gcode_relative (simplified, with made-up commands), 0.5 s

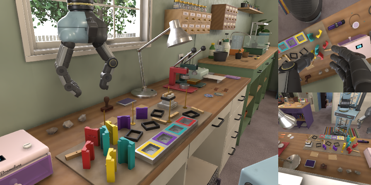R 541 376 271, 0 0 -100, 0 100 0, 52, tips 0 -46 176, 30 29 178, 0 29 178, -30 29 178. Camera 32 463 415, 86 -40 -32, -42 -91 1

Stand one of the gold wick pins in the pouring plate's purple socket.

G91 G1 X0.0 Y0.0 Z0.0 A0.0 B0.0 C0.0 S19.3
M100 (thumb) 0.0 17.3 0.1
M100 (index) 0.0 -6.8 0.1
M100 (middle) 0.0 -6.8 0.1
M100 (ring) 0.0 -6.8 0.1
